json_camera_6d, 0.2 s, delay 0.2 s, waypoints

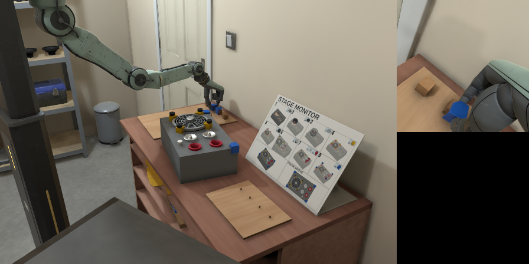R 83 -154 1881, 2 90 44, 86 -24 45, 13, tips 19 35 148, 20 82 151, 8 53 80, -13 48 72. Base. Camera 747, -2 -90 -45
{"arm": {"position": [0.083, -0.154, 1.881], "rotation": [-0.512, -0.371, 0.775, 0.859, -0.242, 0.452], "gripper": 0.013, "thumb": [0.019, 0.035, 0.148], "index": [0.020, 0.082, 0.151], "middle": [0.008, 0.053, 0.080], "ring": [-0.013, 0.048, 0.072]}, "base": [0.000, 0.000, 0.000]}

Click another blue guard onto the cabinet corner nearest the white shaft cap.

{"arm": {"position": [0.082, -0.178, 1.867], "rotation": [-0.512, -0.374, 0.773, 0.859, -0.239, 0.453], "gripper": 0.000, "thumb": [0.020, 0.048, 0.145], "index": [0.023, 0.064, 0.146], "middle": [0.008, 0.054, 0.076], "ring": [-0.013, 0.050, 0.068]}, "base": [0.000, 0.000, 0.000]}
